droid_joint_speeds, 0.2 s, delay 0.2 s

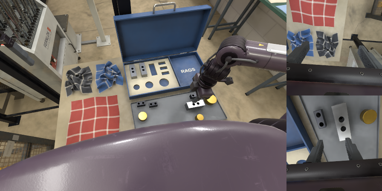R joints 110 80 -127 128 -74 -8 55, 333 -319 96, 1 1 -100, -99 16 -1, 49. L joints -19 135 27 104 -79 41 127, 444 342 356, 0 0 -100, 0 100 0, 110. Torso joints 767. Base. Head -11 63. Camera 116 -13 638, 44 -9 -89, -20 -98 0

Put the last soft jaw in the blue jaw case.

[-0.36, 0.09, -0.19, -0.20, 0.49, -0.28, -0.44, 0.52, -0.01, 0.01, 0.00, -0.01, 0.00, 0.00, 0.00, 0.00, 0.000, 0.000, 0.000, 0.00, 0.00, 0.00]
